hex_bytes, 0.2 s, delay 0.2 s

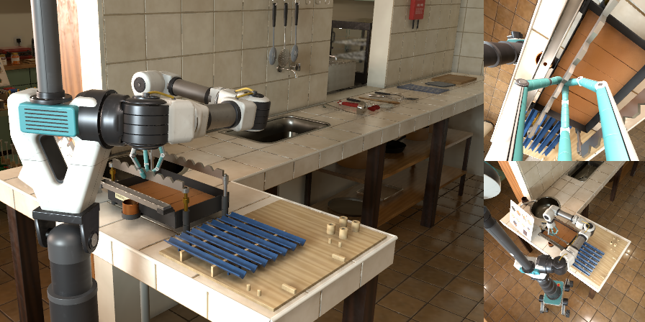R -288 591 1663, -2 100 -4, 67 5 74, 1, tips 0 -11 199, 2 4 197, -3 4 197. Base. Camera 743, 1 31 95, 100 -2 0

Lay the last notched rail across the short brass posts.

8007FE825800800800F03800800800800800800800800800800800800
